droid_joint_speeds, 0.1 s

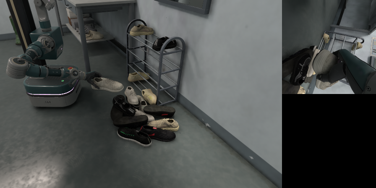R joints 24 93 -52 130 43 -6 -39, 463 -243 301, 83 -8 -55, 6 100 -6, 67, tips 33 8 125, 22 97 127, 2 84 127, -13 78 123, -28 69 109. Torso joints 51. Base. Camera 740 -1474 1057, 2 82 -57, 100 -1 2

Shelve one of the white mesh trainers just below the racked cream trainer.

[0.00, 0.00, 0.00, 0.00, 0.00, 0.00, 0.00, 0.45, 0.000, 0.000, 0.000, 0.000, 0.000, 0.000, 0.000, 0.000, 0.000, 0.000, 0.000, 0.000, 0.000, 0.000, 0.000, 0.000, -0.012, -0.133, 0.33]
